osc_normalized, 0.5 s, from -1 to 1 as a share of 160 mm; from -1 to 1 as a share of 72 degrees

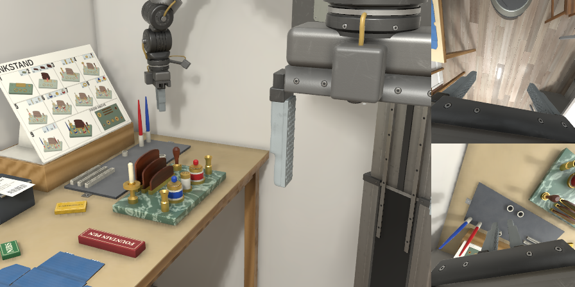R 171 -727 976, 0 0 -100, 27 96 0, 20. L 569 395 1233, 0 0 -100, -50 86 0, 110. Base. Camera 858 633 1398, -52 -79 -34, -83 55 -1

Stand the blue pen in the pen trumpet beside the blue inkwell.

[-0.086, -0.661, 0.130, 0.001, 0.002, -0.050, 0.64, 0.000, 0.000, 0.000, 0.000, 0.000, 0.000, -1.00, 0.000, 0.000, 0.000]
